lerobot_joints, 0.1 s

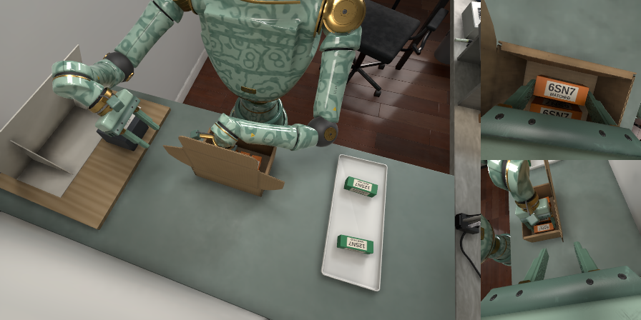R joints 63 31 -25 95 138 -138 11, 512 -166 229, 0 57 -82, 100 1 1, 50. L joints 55 12 -60 99 94 -117 17, 432 -21 33, 0 -27 -96, -100 2 0, 91. Torso joints 323. Base. Camera 765 210 820, -40 -17 -90, -33 94 -4
{"right_j1.pos": 63.3, "right_j2.pos": 30.5, "right_j3.pos": -25.1, "right_j4.pos": 95.1, "right_j5.pos": 138.1, "right_j6.pos": -138.5, "right_j7.pos": 11.4, "right_grip.pos": 46, "left_j1.pos": 55.2, "left_j2.pos": 12.4, "left_j3.pos": -60.2, "left_j4.pos": 98.8, "left_j5.pos": 94.5, "left_j6.pos": -117.2, "left_j7.pos": 17.3, "left_grip.pos": 83, "t1.pos": 322.7, "forward.pos": 0.0, "left.pos": 0.0, "turn_left.pos": 0.0}

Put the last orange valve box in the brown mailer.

{"right_j1.pos": 63.4, "right_j2.pos": 30.6, "right_j3.pos": -25.1, "right_j4.pos": 95.2, "right_j5.pos": 138.2, "right_j6.pos": -138.5, "right_j7.pos": 11.5, "right_grip.pos": 46, "left_j1.pos": 54.7, "left_j2.pos": 12.5, "left_j3.pos": -60.2, "left_j4.pos": 98.9, "left_j5.pos": 93.8, "left_j6.pos": -116.8, "left_j7.pos": 17.4, "left_grip.pos": 93, "t1.pos": 322.5, "forward.pos": 0.0, "left.pos": 0.0, "turn_left.pos": 0.0}
